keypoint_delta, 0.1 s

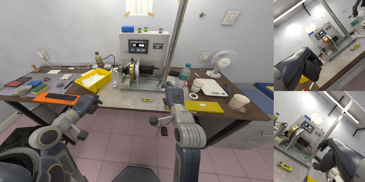R 146 337 344, 1 65 76, 1 -76 65, 50, tips 15 15 124, 24 79 125, 6 79 125, -10 40 66, -22 39 59. L -198 385 316, 24 74 62, -26 67 -70, 0, tips 21 -44 80, 18 -48 125, 6 -44 75, -10 -40 66, -22 -39 60. Base. Head 6 43. Camera 1271, 0 68 73, 100 0 0

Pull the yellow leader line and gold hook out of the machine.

done
